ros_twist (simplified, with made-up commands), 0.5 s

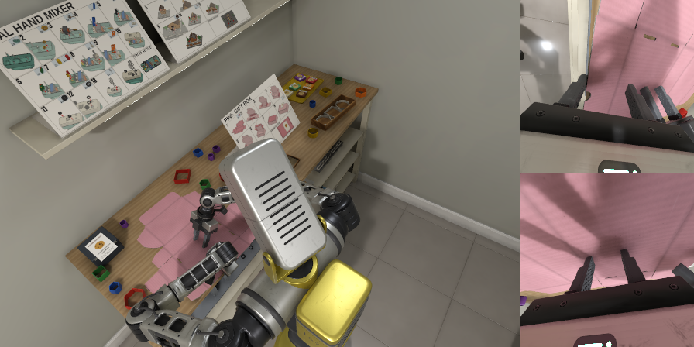R 522 1 18, 1 48 -88, -100 1 -1, 45. L 380 28 31, 41 0 -91, 91 -1 41, 66. Base. Camera -174 271 1133, 49 -46 -74, -76 -65 -10

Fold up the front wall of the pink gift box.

right_twist: {linear: {x: 0.003, y: 0.000, z: 0.000}, angular: {x: 0.00, y: 0.00, z: 0.00}}
right_gripper: {position: 0.046}
left_twist: {linear: {x: 0.063, y: 0.005, z: 0.054}, angular: {x: -0.01, y: 0.59, z: -0.02}}
left_gripper: {position: 0.065}
cmd_vel: {linear: {x: 0.000, y: 0.000}, angular: {z: 0.000}}
